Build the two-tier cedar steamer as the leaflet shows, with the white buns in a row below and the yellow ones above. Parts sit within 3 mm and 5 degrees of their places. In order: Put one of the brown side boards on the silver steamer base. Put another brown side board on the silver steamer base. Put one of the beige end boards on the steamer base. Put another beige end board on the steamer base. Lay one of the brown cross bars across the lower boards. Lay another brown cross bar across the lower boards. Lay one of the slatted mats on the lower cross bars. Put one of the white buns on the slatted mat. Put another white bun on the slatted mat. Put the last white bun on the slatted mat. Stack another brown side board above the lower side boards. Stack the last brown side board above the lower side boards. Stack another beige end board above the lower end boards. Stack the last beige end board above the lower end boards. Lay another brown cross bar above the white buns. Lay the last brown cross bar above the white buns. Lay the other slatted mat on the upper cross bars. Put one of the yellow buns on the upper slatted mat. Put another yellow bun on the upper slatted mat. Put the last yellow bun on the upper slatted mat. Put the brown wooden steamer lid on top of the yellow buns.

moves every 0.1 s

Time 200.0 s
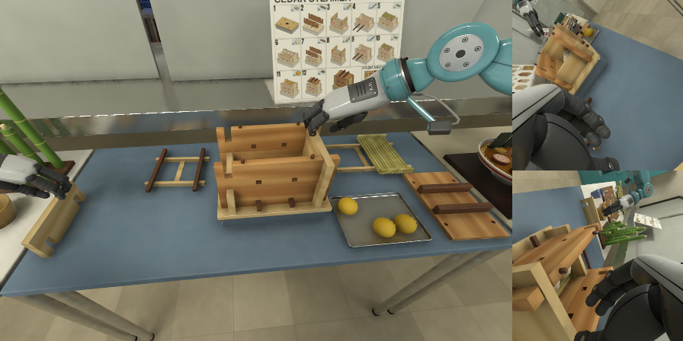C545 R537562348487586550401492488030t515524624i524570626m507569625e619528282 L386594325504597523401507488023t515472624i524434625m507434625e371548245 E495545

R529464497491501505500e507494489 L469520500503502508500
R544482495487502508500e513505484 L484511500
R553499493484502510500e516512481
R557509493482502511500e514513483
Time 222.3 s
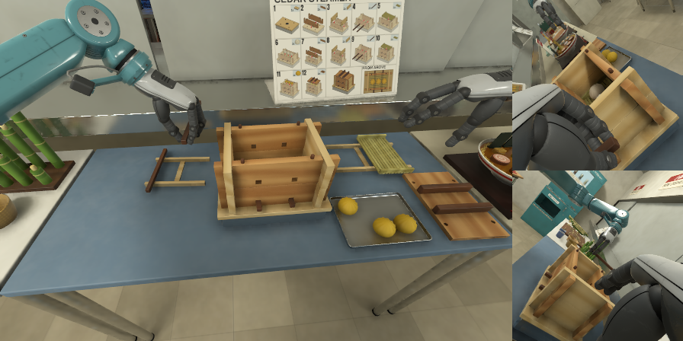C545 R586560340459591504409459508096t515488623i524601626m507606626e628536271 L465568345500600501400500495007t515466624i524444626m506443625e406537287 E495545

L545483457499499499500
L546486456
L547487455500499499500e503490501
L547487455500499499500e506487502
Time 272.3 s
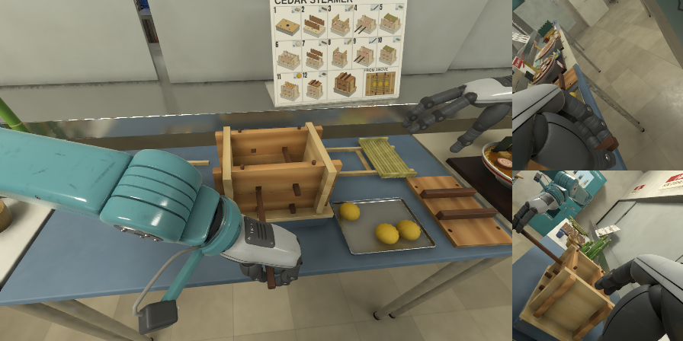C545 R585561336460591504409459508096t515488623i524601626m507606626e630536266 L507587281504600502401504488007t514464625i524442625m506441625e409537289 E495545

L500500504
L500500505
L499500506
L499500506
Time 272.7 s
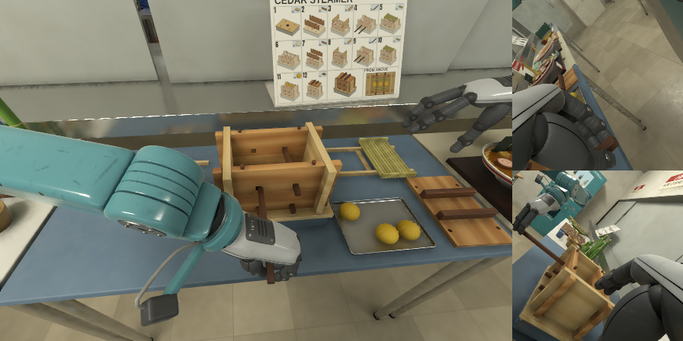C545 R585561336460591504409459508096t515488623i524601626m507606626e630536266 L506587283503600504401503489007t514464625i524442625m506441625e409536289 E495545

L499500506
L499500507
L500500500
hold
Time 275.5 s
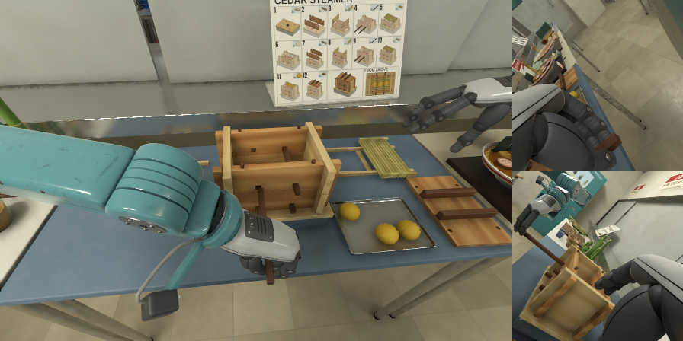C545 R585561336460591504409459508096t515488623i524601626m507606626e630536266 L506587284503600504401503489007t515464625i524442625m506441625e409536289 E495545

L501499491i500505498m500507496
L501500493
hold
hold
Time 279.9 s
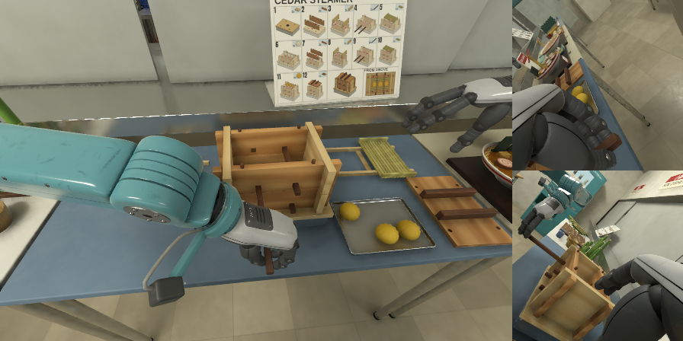C545 R585561336460591504409459508096t515488623i524601626m507606626e630536266 L506587287503600504401503485007t515464624i525442625m506441625e408537289 E495545

hold
hold
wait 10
L500500502
L499500510
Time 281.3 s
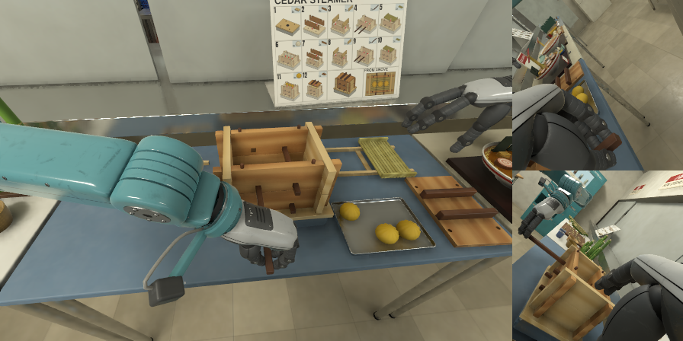C545 R585561336460591504409459508096t515488623i524601626m507606626e630536266 L506587288503600504401503485007t515464624i525442625m506441625e408537289 E495545

L498500521
L497500530
L496500534
L496500536e500500500
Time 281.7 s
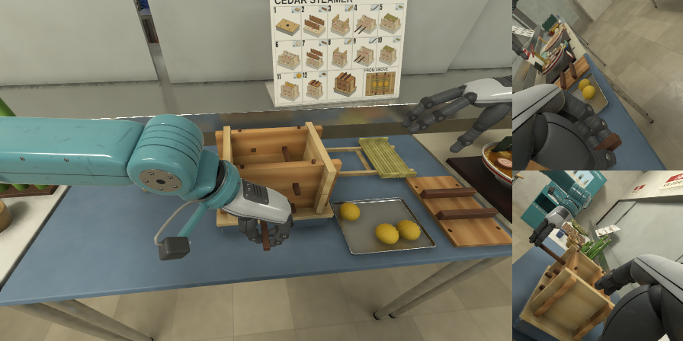C545 R585561336460591504409459508096t515488623i524601626m507606626e630536266 L505587297503600504401503485007t515464624i525442625m506441625e408538288 E495545

L497500535e502500501
L498500530501500500500e504502502
L498500523e503503502
L498499513e502501501
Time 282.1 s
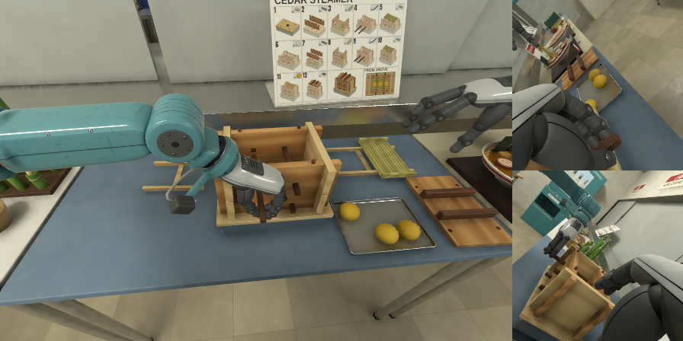C545 R585561336460591504409459508096t515488623i524601626m507606626e630536266 L504587312503600504401503485007t515464624i525442625m506441625e409538289 E495545

Le501500500
L500500500
hold
hold
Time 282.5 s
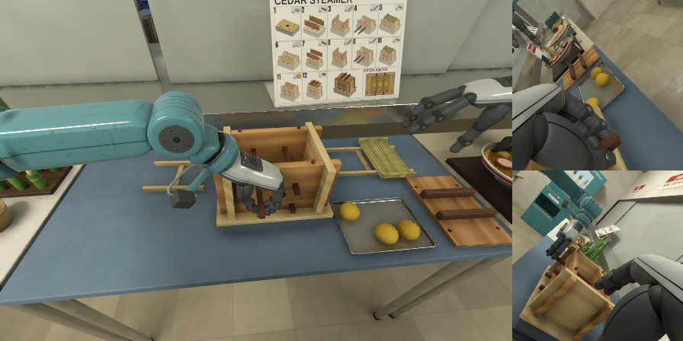C545 R585561336460591504409459508096t515488623i524601626m507606626e630536267 L503587313503600504401503485007t515464624i525442625m506441625e409539289 E495545

hold
hold
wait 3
L500500500500501500500
hold
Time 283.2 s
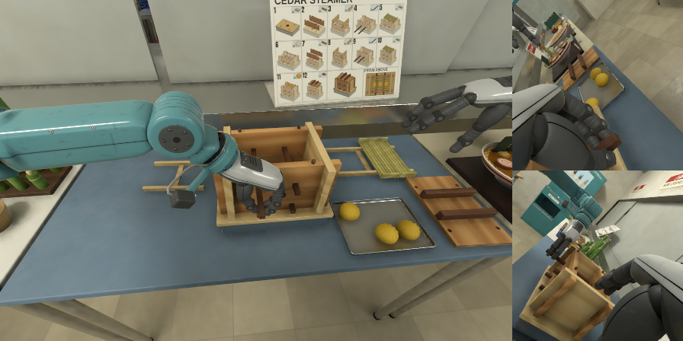C545 R585561336460591504409459508096t515488623i524601626m507606626e630536266 L503587313503600504401503486007t515464624i525442625m506441625e409539289 E495545

hold
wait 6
L500500501
L500500504
L500500506
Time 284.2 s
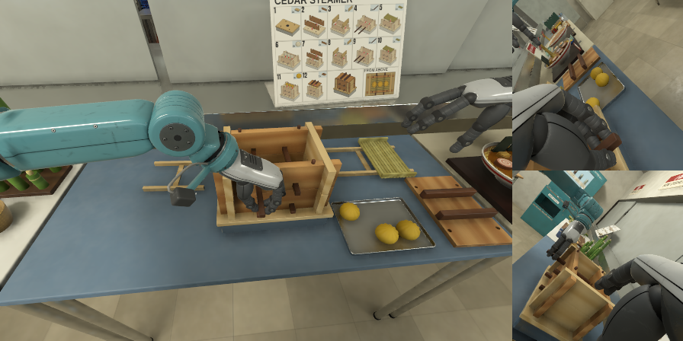C545 R585561336460591504409459508096t515488623i524601626m507606626e630536266 L503587314503600504401504486007t515463624i525442625m506441625e409539289 E495545

L500500506
L499500505
L499500505
L499500506
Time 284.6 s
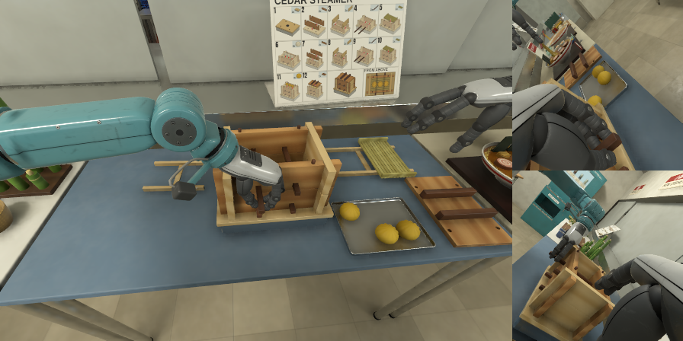C545 R585561336460591504409459508096t515488623i524601626m507606626e630536266 L503587316503600504401504486007t515463624i525442625m506441625e410539289 E495545

L500500506
L499500506
L499500505
L499500506
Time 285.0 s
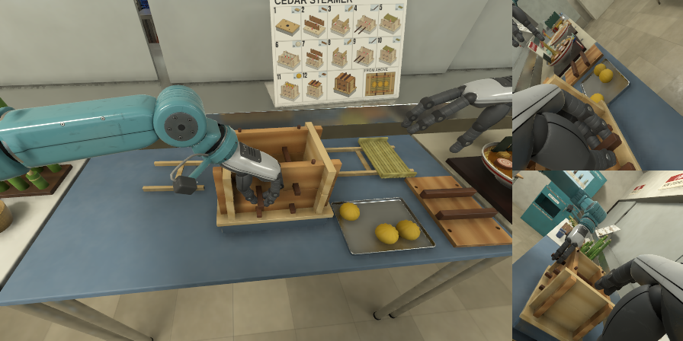C545 R585561336460591504409459508096t515488623i524601626m507606626e630536266 L503587319503600504401504486007t515463624i525442625m506441625e410540290 E495545

L500500506
L500500504
L500499502
hold
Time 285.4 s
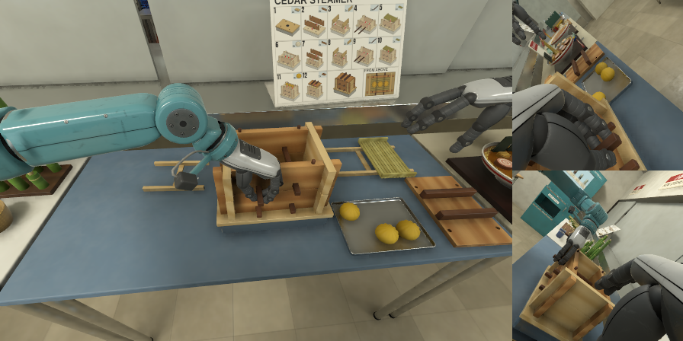C545 R585561336460591504409459508096t515488623i524601626m507606626e630536266 L503587320503600504401503486007t515463624i525442625m506441625e411540290 E495545

hold
hold
L500500500
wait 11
Lt500490497m500506498
L500500501t500496499i500502500m500502499
Lt500501500i500499500m500499500
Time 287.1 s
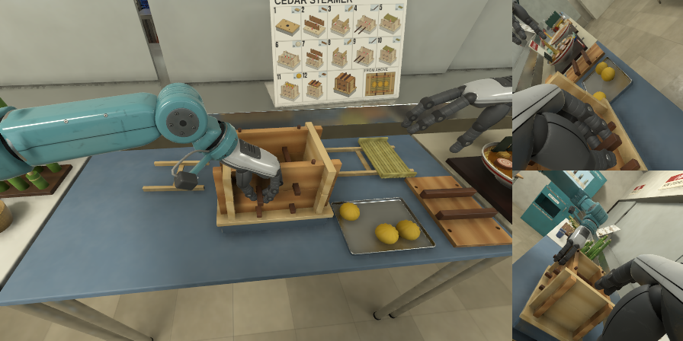C545 R585561336460591504409459508096t515488623i524601626m507606626e630536266 L503587321503600504401503486008t515464624i525441626m506440625e411540290 E495545

Lt500501500
Lt500501500i500498500m500498500
L500500497t500502500i500497500m500498500
L502500483t500504500i500496500m500496500
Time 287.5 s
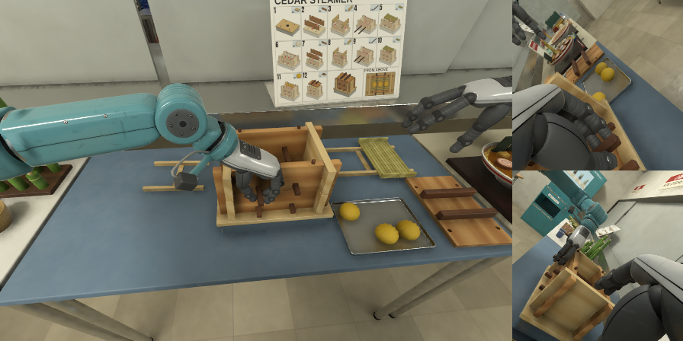C545 R585561336460591504409459508096t515488623i524601626m507606626e630536266 L503587319503600504401504486013t515467625i525439625m506438625e411540290 E495545

L503500470m500498500e493493497
L501500471e493492497
L498500481i499500500
L493500492t500501500i499500500
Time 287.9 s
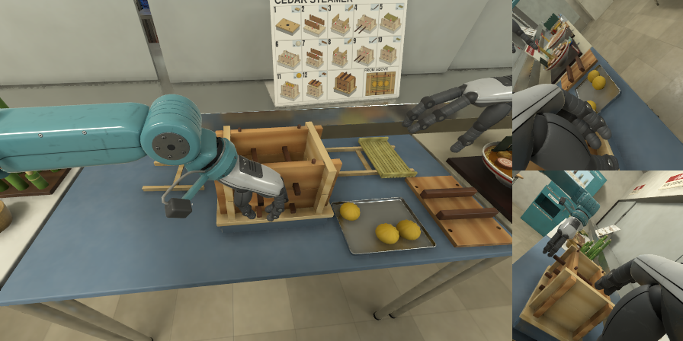C545 R585560336459591504409459508096t515488623i524601626m507606626e630536266 L503586309503600505401504486018t515469625i524436625m506436625e408537288 E495545

L488500499
L490500506
L495500512
L498500515
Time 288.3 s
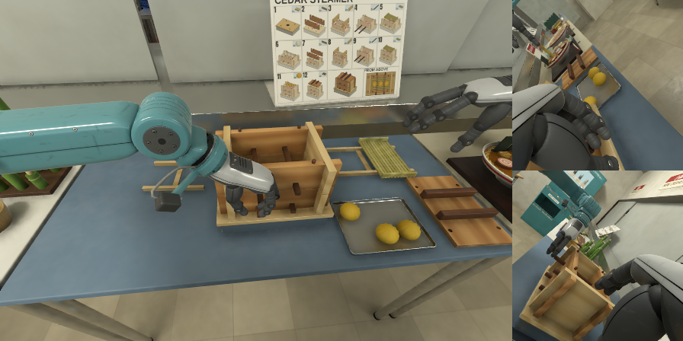C545 R585560336460591504409459508096t515488623i524601626m507606626e630536266 L499586312503600504401504486019t515470625i524436625m506436625e405538287 E495545

L499500515
L499500509
hold
hold
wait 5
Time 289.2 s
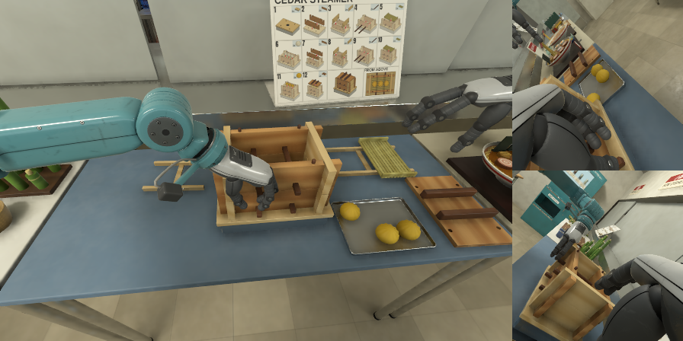C545 R585560336460591504409459508096t515488623i524601626m507606626e630536266 L499586315503600504401504486019t515470625i524436625m506436625e406539288 E495545

hold
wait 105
L500499498m500499500
L501496495
L501485496
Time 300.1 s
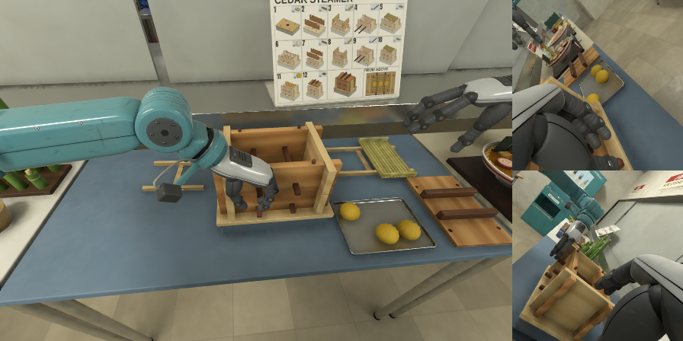C545 R585560336460591504409459508096t515488623i524601626m507606626e630536266 L499586314503600504401504486019t515470625i524436625m506436625e406538287 E495545

L500473500
L502461507e506479501
L506455516499501501500e513477504
L511458530498502501500e527481510
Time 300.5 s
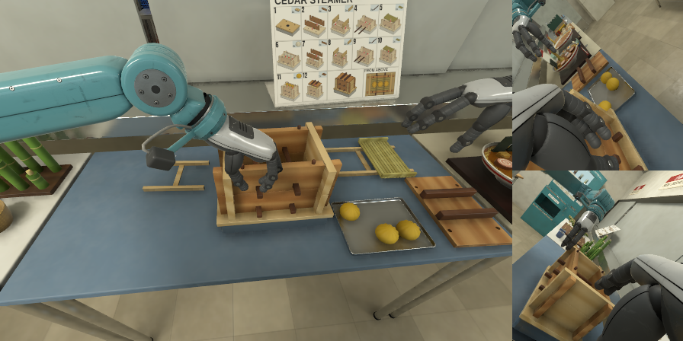C545 R585561336460591504409459508096t515488623i524601626m507606626e630536267 L500571317503600504401503486019t515470625i524436625m506435625e409531288 E495545

L515467542497502502500
L516480545498502502500
L515494539499502501500
L508517524
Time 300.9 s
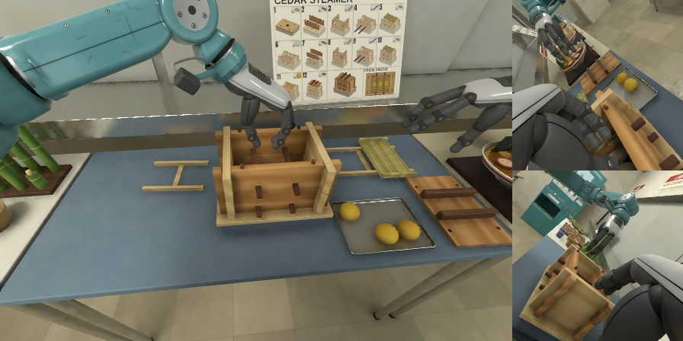C545 R585561336460591504409459508096t515488623i524601626m507606626e630536266 L506562334501600500401501490019t515470625i524436625m506435625e425528294 E495545

L503535509
L500537501e497516502
L499526500500500500500
L499514500
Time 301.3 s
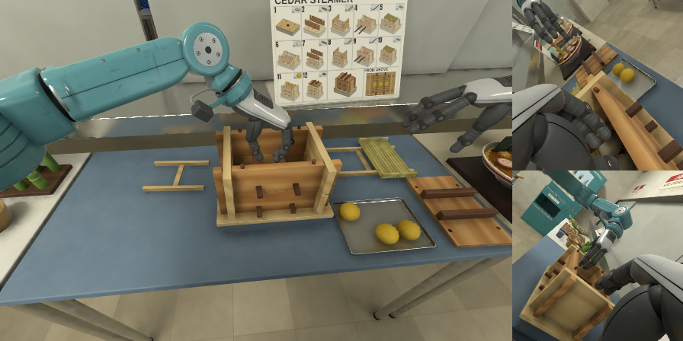C545 R585561336460591504409459508096t515488623i524601626m507606626e630536266 L507574337500600500400500490019t515470625i524436625m506435625e426535295 E495545

hold
L500501500
hold
hold
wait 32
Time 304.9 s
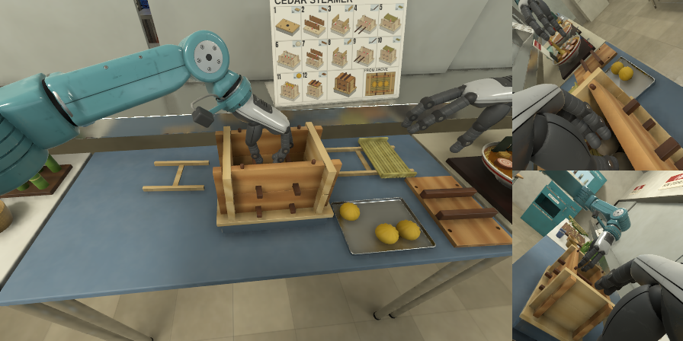C545 R585561336460591504409459508096t515488623i524601626m507606626e630536266 L507576337500600500401500490019t515470625i524436625m506435625e426536295 E495545

L500500498
L500500497
L500500497
L501500497
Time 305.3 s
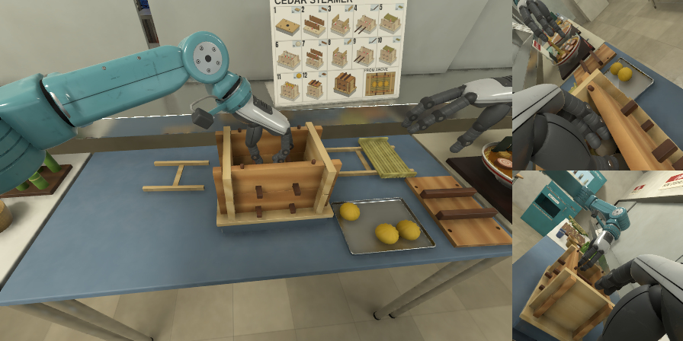C545 R585561336460591504409459508096t515488623i524601626m507606626e630536266 L507576336500600500400500490019t515470625i524436625m506435625e425536295 E495545

L501500496
hold
hold
L500500502i500499500
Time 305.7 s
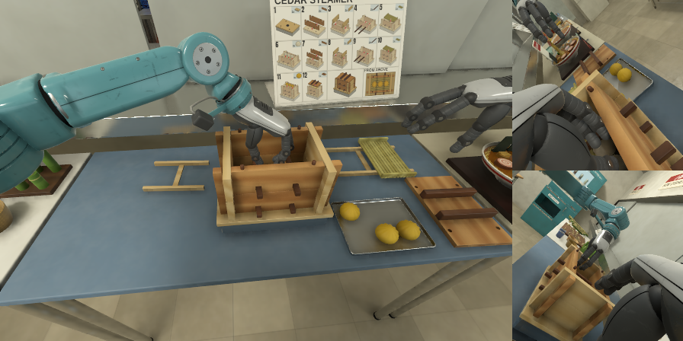C545 R585561336460591504409459508096t515488623i524601626m507606626e630536266 L507576335500600500401500490019t515470625i524436625m506435625e425535294 E495545

hold
hold
hold
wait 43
R503506508499506498500 L500487500t500502500i500499500m500499500
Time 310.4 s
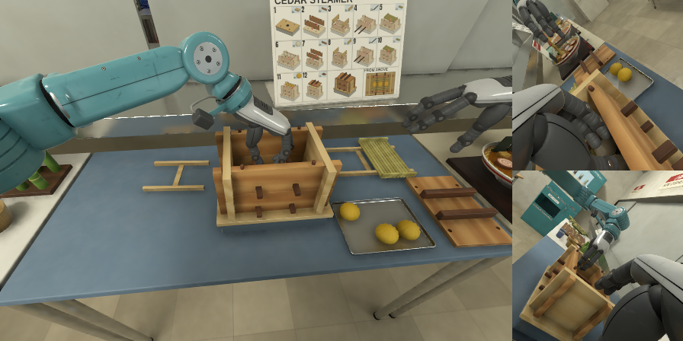C545 R585561336460591504409460509096t515488623i524601626m507606626e630536266 L507575335500600500400500490020t515470625i524435625m506435625e425536295 E495545

R507514516499513496500 L499473500
R510520523498520494500 L496460499
R512524528498524493500 L490455498500499499500e494476495
R513526531498525493500 L474461495501497496500e473483490
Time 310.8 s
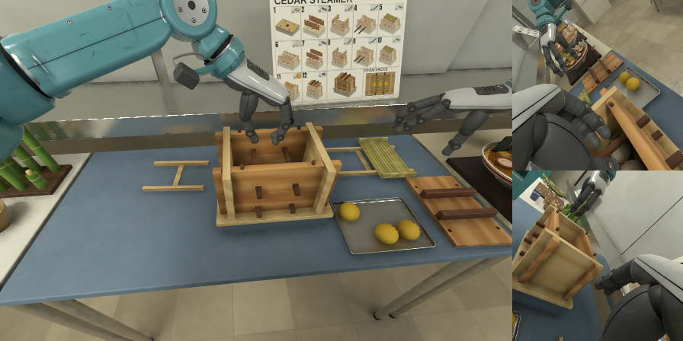C545 R590570347470595511413468537096t515488623i524601626m507606626e630537266 L504558335502600501401502489022t515472625i524434625m506434625e424528294 E495545

R513526531497526493500 L458474492501496493500e453497484
R512526532497526493500 L446490490501496491500e442510478
R512526532497526493500 L441501488501496490500e440517472
R513526532496526493500 L440507487501496490500e442522466
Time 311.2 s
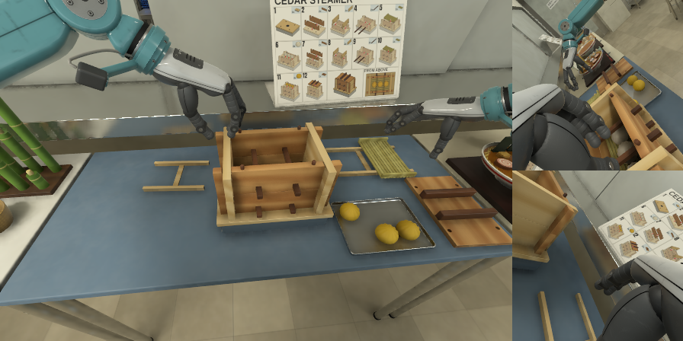C545 R596582361485598514430479569096t515488623i524601626m507606626e629538268 L481555330515599504403515483023t515472625i524434625m506434625e402530284 E495545

R513526533496526494500 L440509488501496490500e447524461
R513526534495526494500 L440509488501496490500e452522456
R514526534495526494500 L440508488501495490500
R514526533495527495500 L440508488502495490500
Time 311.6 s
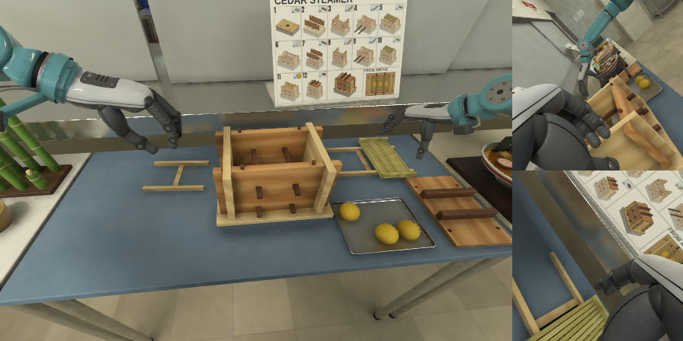C545 R601591373496599510455489589096t515488623i524601626m507606626e624537277 L460558325528596508407529477023t515472625i524434625m506434625e381540266 E495545

R514528533494526495500 L442508488502496491500
R513533532494524495500 L453507490501497492500
R511537528495521496500 L466505494500498494500
R508535517497514497500 L482503497
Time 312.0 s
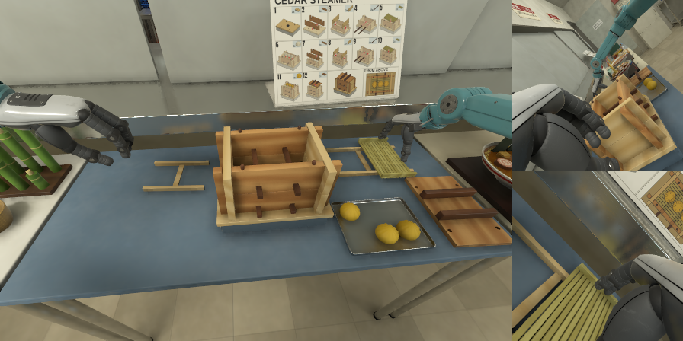C545 R607607386504600500490500600096t515488623i524601626m507606626e611541291 L439561321539591512413541473023t515472625i524434625m506434625e372545249 E495545

R504527508499507498500
R502515502e493504505
R500505501
hold
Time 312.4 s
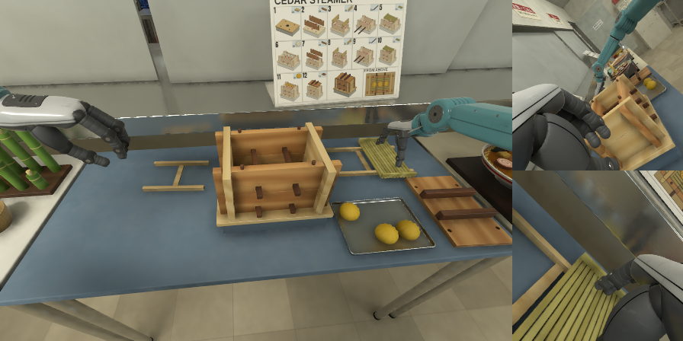C545 R608612388506600500494501600096t515488623i524601626m507606626e606544295 L438561321539591511413541474023t515472625i524434625m506434625e372545249 E495545

hold
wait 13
Rt500497499i500509497m500502499
Rt499490495i499513494m499509495
Rt499484491i498523486m498513491
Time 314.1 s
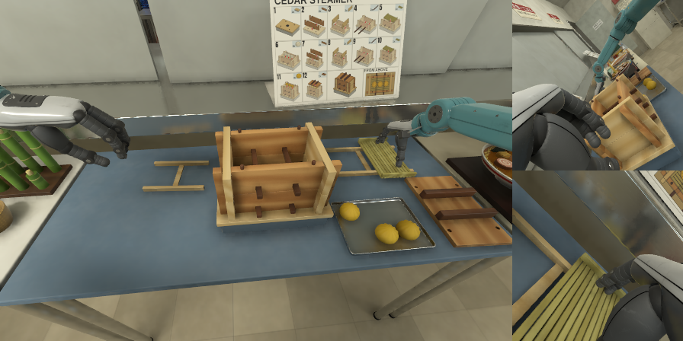C545 R608612388506600500494501600096t515484621i523608624m507609624e606544295 L438561321539591511412541474023t515472625i524434625m506434625e372545249 E495545

Rt500481487i498521485m498519486
Rt500486489m498513490
Rt501492492i499508492m499511491
hold
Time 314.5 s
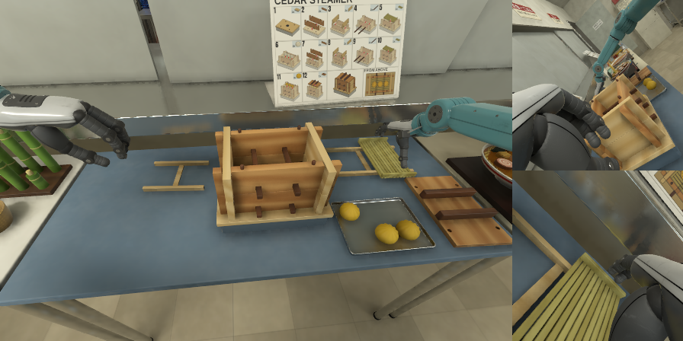C545 R608612388506600500494501600096t515465608i521628609m504627611e606544295 L438561321539591511412541474023t515472625i524434625m506434625e372545249 E495545

hold
R500502501t500503503i500496503m500498503
R499504502t500505505i500495505m500496505
R499505503i500495504m500496504
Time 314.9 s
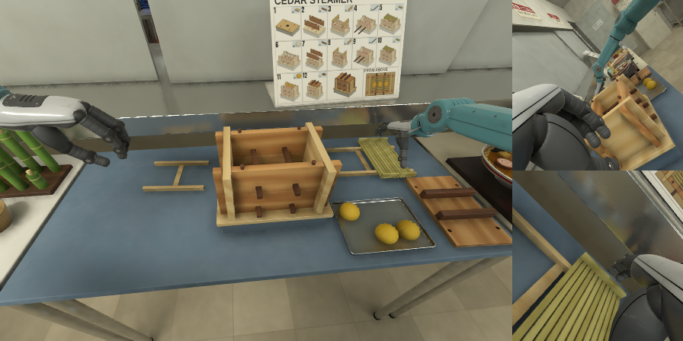C545 R608613388506600500494501600096t515466609i521627610m504628611e606545295 L438561321539591511412541474023t515472625i524434625m506434625e372545249 E495545

R499504503t500504503i500495504m500494504
R499504503t500503502i500495504m500494504
R499505503m500496503
R500510502t500502502
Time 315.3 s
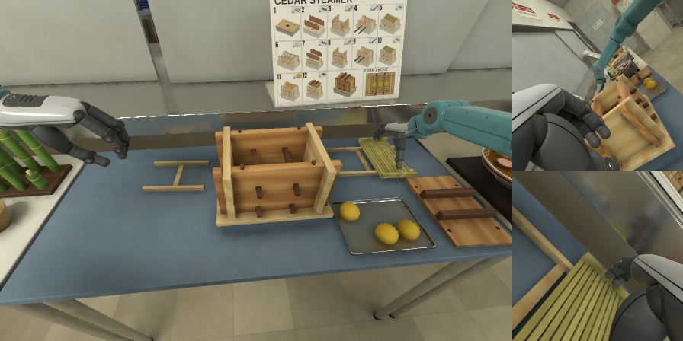C545 R607615389506600500494501600096t515471613i521621615m504621616e603547297 L438561321539591511412541474023t515472625i524434625m506434625e372545249 E495545

R500513501t500501501i500499501
R500510500i500497502m500498501
Ri501500500m500500501
Rt500501500i500500499m500501500
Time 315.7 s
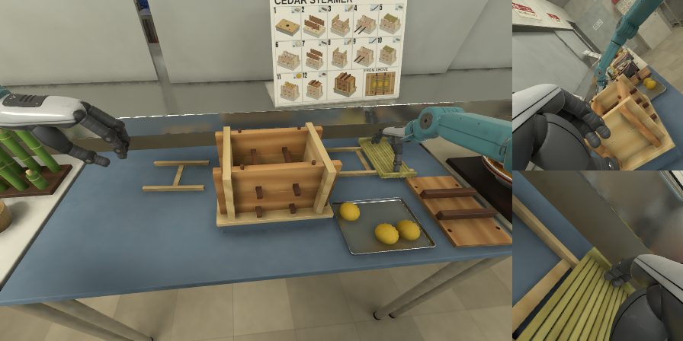C545 R607619389506600500494501600096t515472614i521619616m504621617e602549297 L438561321539591511412541474023t515472625i524434625m506434625e372545249 E495545

Ri500501499m500501500
Rt500498498i500503497m500503497
R500502500t500492493i500509493m500508493
R500503500t500492493i500509492m500509492
R500504500
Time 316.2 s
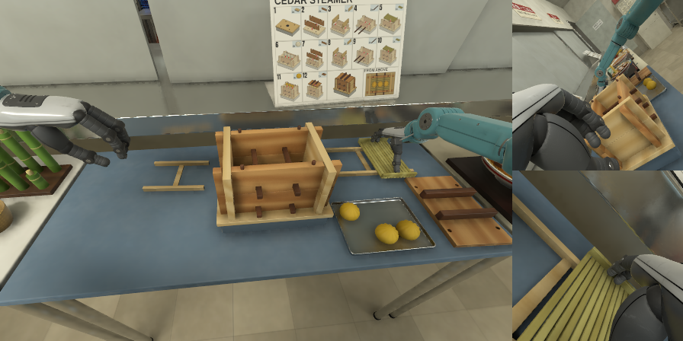C545 R607619389506600500494501600096t515470611i521626610m504625612e601550297 L438561321539591511412541474023t515472625i524434625m506434625e372545249 E495545

R500504500t500493494i500505496m500507495
R500504500t500492493m500508495
R500505500t500490492i500506496m500509495
Rt501489492i500507496m500510495
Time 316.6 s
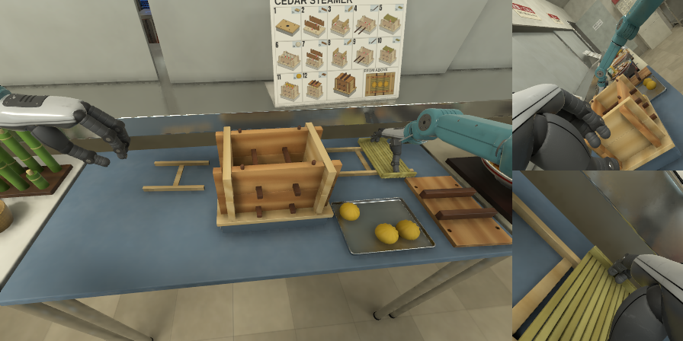C545 R607620390506600500494500600096t515470610i521626609m504625610e601550298 L438561321539591511413541474023t515472625i524434625m506434625e372545249 E495545

Rt501488491i500508495m500511494
Rt500487490m500512494
Rt504486488i500509494m500513493
Rt503485486i500510493m500514492
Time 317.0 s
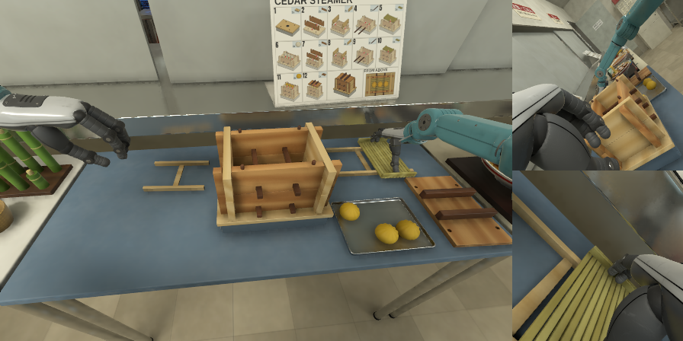C545 R607620390505600500494500600096t514470611i521626609m504625610e601550298 L438561321539591511413541474023t515472625i524434625m506434625e372545249 E495545

Rt500484485m500515492
Rt500483484i500511492m500516492
Rt500482483m500517491
R500503499t501481482i501512491
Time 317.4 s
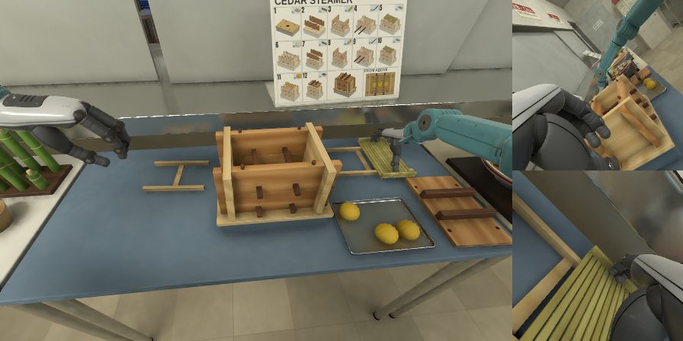C545 R607620390506600500494500600096t514471611i521627609m504626610e601550298 L438561321539591511413541474023t515472625i524434625m506434625e372545249 E495545

R501499499t501479481m500518490
R501494499t502478479i501513490m500519489
R501489494t502477478
R501484488t502475476i500513489m499519488
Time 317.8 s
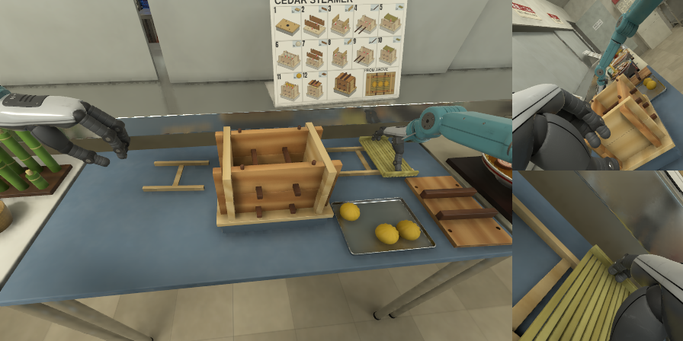C545 R607617388506600500494501600096t514471612i522627609m505627610e604548296 L438561321539591511413541474023t515472625i524434625m506434625e372545248 E495545

R502475484t502474475i500513489m499520488
R501466484t503473473i500514488m499520487
R500456489t503472471m499521486e517472485
R500449496t503472470i500514488e508472490
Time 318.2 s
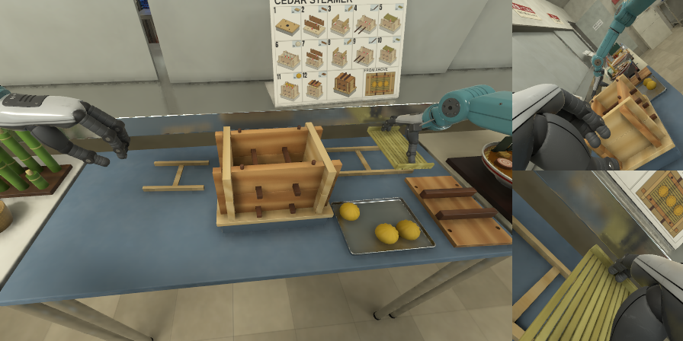C545 R608601382506600500494500600096t514472612i522628609m505627610e613537289 L438560321539591511413541474023t515472625i524434625m506434625e372545249 E495545

R497445499500498500500m499522486
R491446497500495500500t504471470i500515487m499522485
R477452491499489500500t505471470m498523485
R462461485499482500500t506471469i500515486m498523484
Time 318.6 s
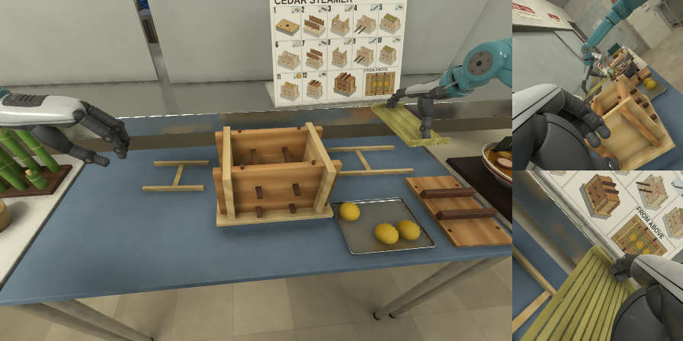C545 R601580380506600501482500598096t513472612i521628608m504627610e615528286 L438560321539591511412541474023t515472625i524434625m506434625e372545249 E495545

R450473481500477500500t506471469i500516486m498524483e504488493 Le500501500
R444483479500474499500t506471469e502491496 Le499497498
R441488478499472499500t506471468i500516486m499524482e498494500
R441489478499472500500t507471468m499525482e495496504
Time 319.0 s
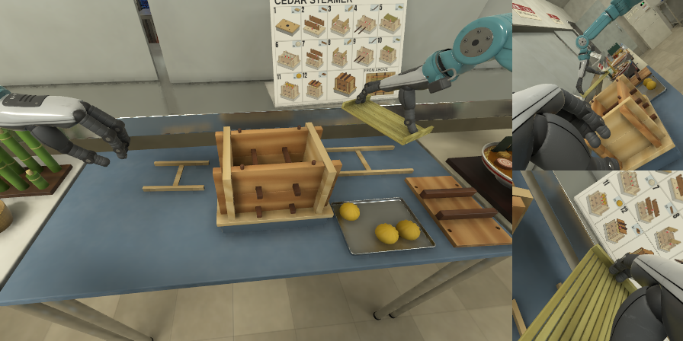C545 R578572371507600503447501585096t514472612i521628608m504628610e617524283 L438561321539591511412541474023t515472625i524434625m506434625e372544248 E495545

R441489478499472500500i500517485m499525481e492495507
R441488478499472500500t507470467
R440488477500472500500m499526480
R441489477500472500500t507470467
